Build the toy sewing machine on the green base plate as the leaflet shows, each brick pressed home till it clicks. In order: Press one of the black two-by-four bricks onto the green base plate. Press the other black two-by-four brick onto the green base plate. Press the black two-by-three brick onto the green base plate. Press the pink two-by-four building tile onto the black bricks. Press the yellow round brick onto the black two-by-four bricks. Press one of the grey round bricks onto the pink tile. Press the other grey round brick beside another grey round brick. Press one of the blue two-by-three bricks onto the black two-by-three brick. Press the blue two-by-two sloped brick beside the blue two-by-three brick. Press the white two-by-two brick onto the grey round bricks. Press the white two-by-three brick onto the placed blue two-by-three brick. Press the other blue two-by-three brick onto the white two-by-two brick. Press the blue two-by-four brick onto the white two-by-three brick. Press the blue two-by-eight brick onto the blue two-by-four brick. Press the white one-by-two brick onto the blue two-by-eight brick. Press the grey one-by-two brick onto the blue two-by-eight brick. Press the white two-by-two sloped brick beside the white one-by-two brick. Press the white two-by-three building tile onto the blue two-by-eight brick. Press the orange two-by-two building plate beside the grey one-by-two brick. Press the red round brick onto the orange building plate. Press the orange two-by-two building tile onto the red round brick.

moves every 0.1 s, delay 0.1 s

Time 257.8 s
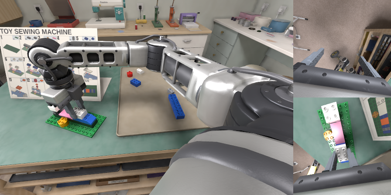C542 R437588326499600500532500595031e508540340 L369573187500600500495500600110e412532131 E453542

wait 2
R500506500
R500502500500500499515
R500501500500500499512
R500499500
hold
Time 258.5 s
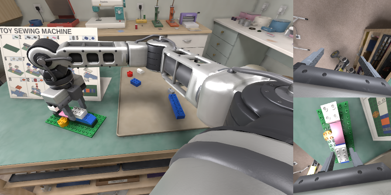C542 R438588325500600500532500595043e508540339 L370573187500600500495500600110e412532130 E453542

R500497500
R501487500
R505475501
R521471504500501500500
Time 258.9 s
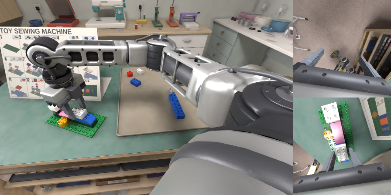C542 R438586325500600500532500595043e508539339 L370573187500600500495500600110e412532130 E453542

R537474506500502500500
R548483508500504500500
R553492510500506500500
R554499513499507500500
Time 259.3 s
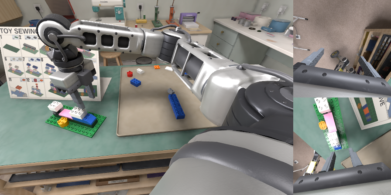C542 R451575328500600500535500594043e520535343 L370573187500600500495500600110e412532130 E453542

R553501517499508499510
R550504524500508499500
R544505531500507499500
R536507540500507499500
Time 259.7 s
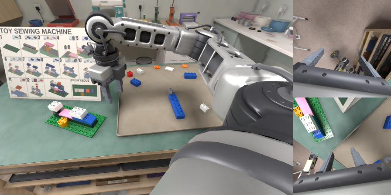C542 R474575335500600500545500589053e544535344 L370573187500600500495500600110e412532130 E453542

R526508546500507500500
R516510551500507500500
R508510553500507500500e500498500
R500511554500507500500
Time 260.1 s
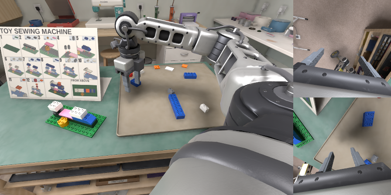C542 R486578354500600500554500584053e556536341 L370573187500600500495500600110e412532130 E453542

R494511554501507500500
R492514552501507499500
R492516548501506500500
R494519535501505500500
